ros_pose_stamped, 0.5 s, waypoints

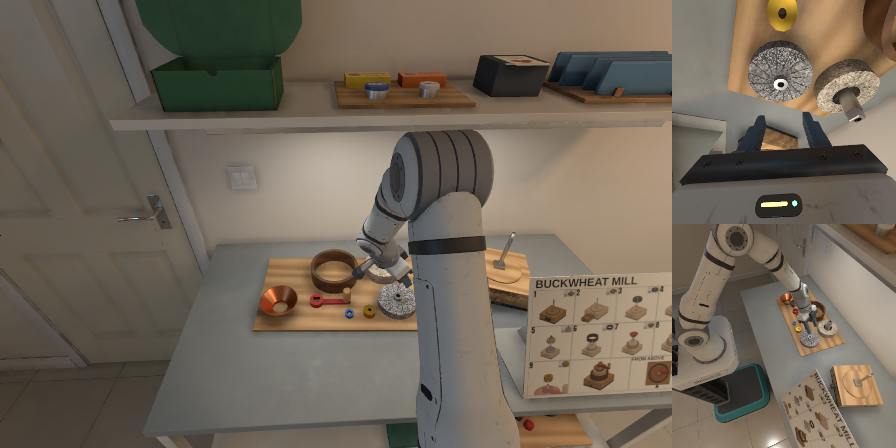R 607 -58 133, 23 -43 -87, 88 48 0, 53. Base. Camera 10 147 784, 79 -3 -61, -3 -100 0
pose: {position: {x: 0.6067, y: -0.0580, z: 0.1327}, orientation: {x: 0.494, y: 0.832, z: -0.130, w: 0.218}}
gripper: {position: 0.0525}
base: {forward: 0.0000, left: 0.0000, turn_left: 0.000}

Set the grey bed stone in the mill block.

pose: {position: {x: 0.6041, y: -0.0578, z: 0.0523}, orientation: {x: 0.498, y: 0.829, z: -0.133, w: 0.218}}
base: {forward: 0.0001, left: 0.0000, turn_left: 0.000}
